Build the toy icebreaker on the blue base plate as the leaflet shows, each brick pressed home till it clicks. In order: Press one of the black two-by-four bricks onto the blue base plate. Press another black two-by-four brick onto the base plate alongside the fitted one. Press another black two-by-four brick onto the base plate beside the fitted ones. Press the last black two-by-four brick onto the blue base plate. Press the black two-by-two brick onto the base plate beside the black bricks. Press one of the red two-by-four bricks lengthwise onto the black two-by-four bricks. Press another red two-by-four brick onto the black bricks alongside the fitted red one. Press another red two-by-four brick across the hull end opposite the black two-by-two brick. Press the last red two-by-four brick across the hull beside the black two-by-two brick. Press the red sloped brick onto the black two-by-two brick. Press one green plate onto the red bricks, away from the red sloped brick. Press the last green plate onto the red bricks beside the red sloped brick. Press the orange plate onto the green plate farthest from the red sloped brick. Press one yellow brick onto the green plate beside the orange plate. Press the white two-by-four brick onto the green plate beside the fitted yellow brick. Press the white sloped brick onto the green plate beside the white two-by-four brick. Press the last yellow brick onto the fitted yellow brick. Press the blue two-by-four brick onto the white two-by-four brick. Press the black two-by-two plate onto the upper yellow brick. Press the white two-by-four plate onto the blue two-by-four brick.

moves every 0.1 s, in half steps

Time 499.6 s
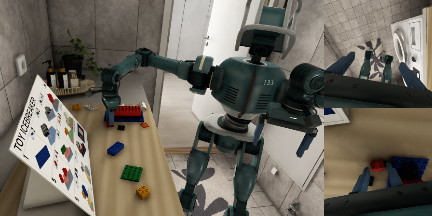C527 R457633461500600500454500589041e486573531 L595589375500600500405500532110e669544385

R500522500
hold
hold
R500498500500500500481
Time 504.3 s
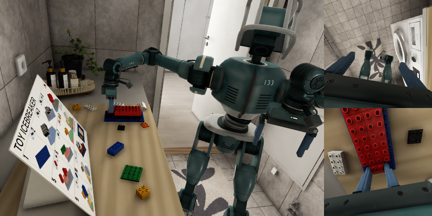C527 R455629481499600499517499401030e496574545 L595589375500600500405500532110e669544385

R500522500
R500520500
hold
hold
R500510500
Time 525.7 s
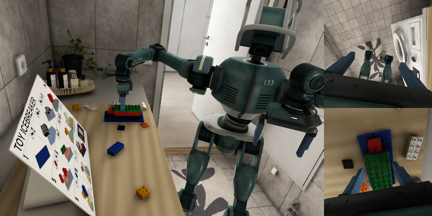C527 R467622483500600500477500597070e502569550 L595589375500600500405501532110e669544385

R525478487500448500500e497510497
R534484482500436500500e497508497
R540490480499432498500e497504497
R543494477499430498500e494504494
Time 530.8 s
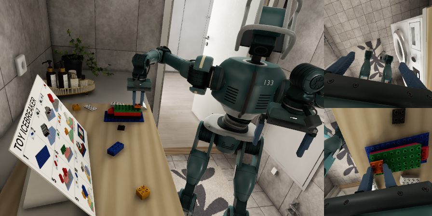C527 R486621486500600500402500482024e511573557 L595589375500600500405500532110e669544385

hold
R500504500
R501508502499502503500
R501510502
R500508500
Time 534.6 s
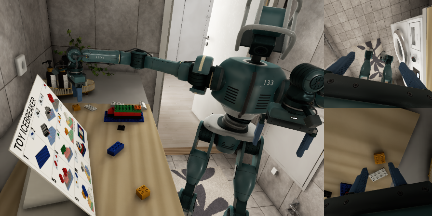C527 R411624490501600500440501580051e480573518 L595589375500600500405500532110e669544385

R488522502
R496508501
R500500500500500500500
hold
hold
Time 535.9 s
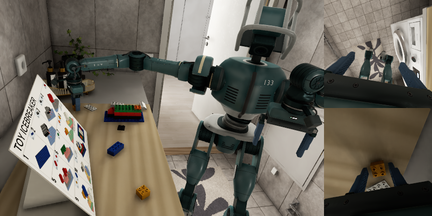C527 R409636490500600500443500582051e479574516 L595589375500600500405500532110e669544385

hold
hold
hold
hold
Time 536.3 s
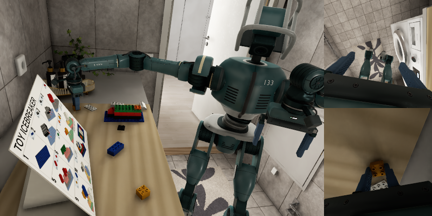C527 R409636490500600500443500582030e479574516 L595589375500600500405500532110e669544385

hold
hold
R500500500500500500490
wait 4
R519490494500502500500
R540480489500504500500
R564468483498508501500
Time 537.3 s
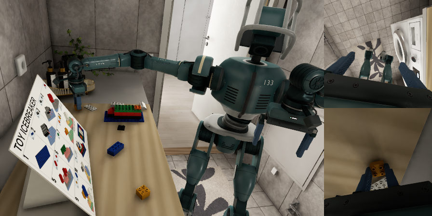C527 R411635489500600500443500582030e481573521 L595589375500600500405501532110e669544385

R579460478498510501500e533486567
R587456475500510500500e532490559
R589454475499510498500e532492551
R589454475499510498500e529490541
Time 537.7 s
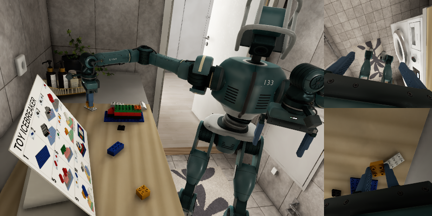C527 R430625485499600500450499586030e488570534 L595589375500600500405501532110e669544385

R589454475499510498500e527492535
R583458476499510498500e522496528
R573462480499510498500
R559470482499508498500
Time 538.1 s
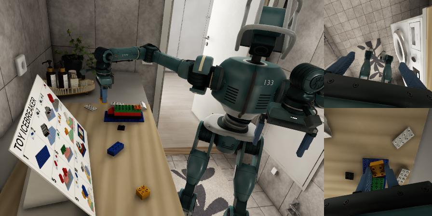C527 R447616480499600500456500590030e493568541 L595589375500600500405500532110e669544385

R548476486499506498500
R528486490
hold
hold
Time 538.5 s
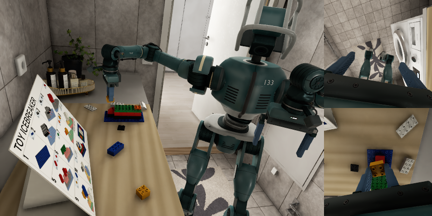C527 R454613479500600500459500591030e494568542 L595589375500600500405500532110e669544385

hold
hold
B501501499
B506505490
R500500500 B514512475
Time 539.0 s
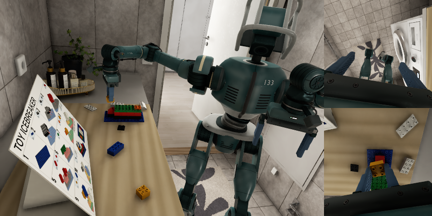C527 R454613479500600499459501591030e495568542 L595589375500600500406501533110e669544383

B525520458
B532526445
B535528441
B534527443
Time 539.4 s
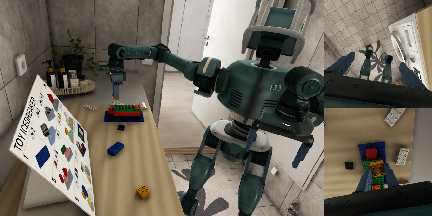C527 R459613486500600500471500596030e509568544 L586589365500600500410500544110e659544361

B528523453
B519516468
B508506486
hold
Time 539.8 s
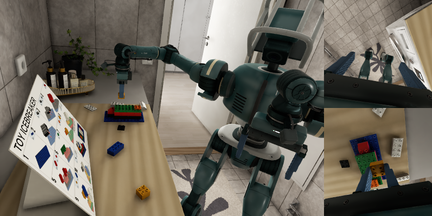C527 R465613491500600500483500598030e520568543 L576589356500600500416500555110e650544346

hold
hold
hold
hold
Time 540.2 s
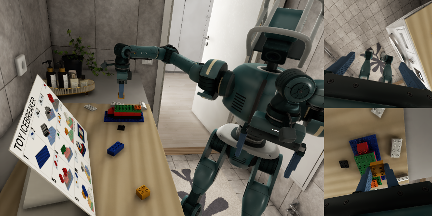C527 R464613492500600500482500598030e519568543 L576589357500600500416500555110e650544347

hold
R512490492
R526484483
R542498473
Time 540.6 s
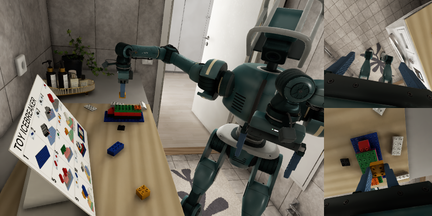C527 R467611490500600500482500598030e520568543 L576589357500600500416501555110e650544347

R551518468
R546534472499500498500
R532538481
R516534490
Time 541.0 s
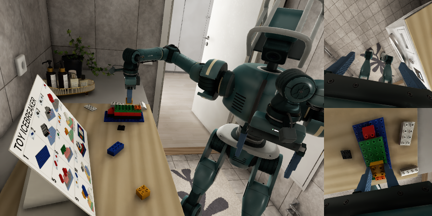C527 R476617485500600500483500598030e522567545 L576589357500600500416500555110e650544347

R507526496
R502514499
hold
hold
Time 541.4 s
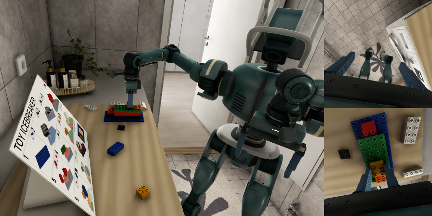C527 R477620485500600499482501598030e522567545 L576589357500600500416500555110e650544347

R500500500
hold
R506504500e503510503
R510506499e506504504
R508506499e506502504
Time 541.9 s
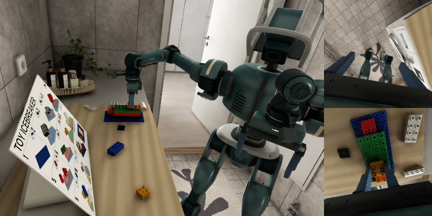C527 R478621485500600499482501598030e523568545 L576589357500600500416500555110e650544347

R504504501
R503504501
R501506502
R500510500
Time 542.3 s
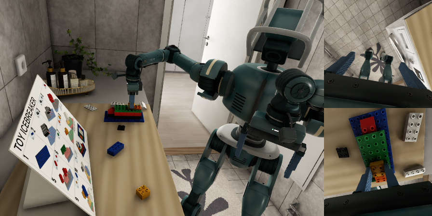C527 R478622485500600499482501598030e523568546 L576589357500600500416500555110e650544347

R500516500
R500520500
R500522500
hold
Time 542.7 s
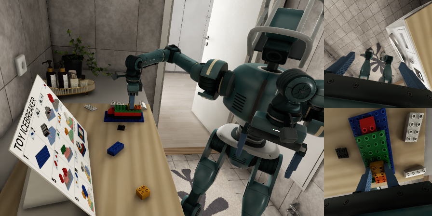C527 R478623485500600500483500598030e523567546 L576589357500600500416500555110e650544347

R500522500
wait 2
R500512500
R500502500
R500500500
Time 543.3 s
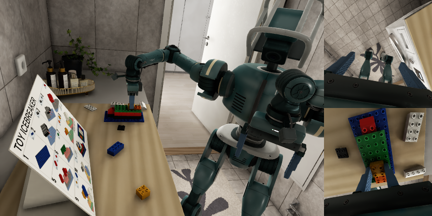C527 R478623485500600500483500598030e523567546 L576589357500600500416501555110e650544347

R500500500500500500510
R500500500500500500509
hold
hold
R500496500
